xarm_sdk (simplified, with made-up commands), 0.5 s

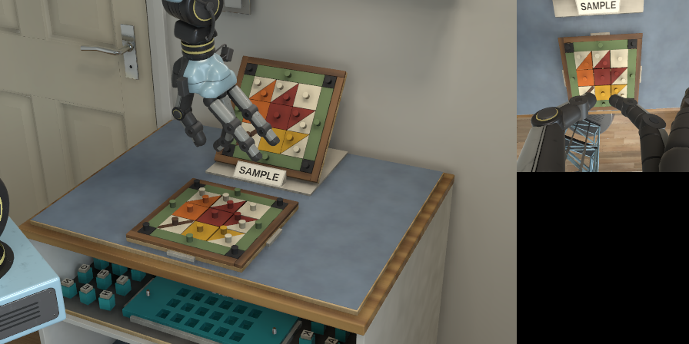R 569 99 209, 9 4 -100, 39 -92 0, 20, tips 0 -23 176, 30 125 157, 0 20 178, -30 125 157. Base. Camera -130 -1101 864, 49 73 -47, 82 -57 -2
arm.set_servo_cartesian([568.7, 99.2, 209.3, -180.0, -5.4, 23.0])
arm.set_gripper_position(111)
arm.move_thumb(0.0, -22.9, 175.8)
arm.move_index(30.3, 125.0, 156.8)
arm.move_middle(0.0, 20.3, 178.1)
arm.move_ring(-30.3, 124.7, 156.7)
base.move(0.0, 0.0, 0.0)

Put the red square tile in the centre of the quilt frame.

finish()
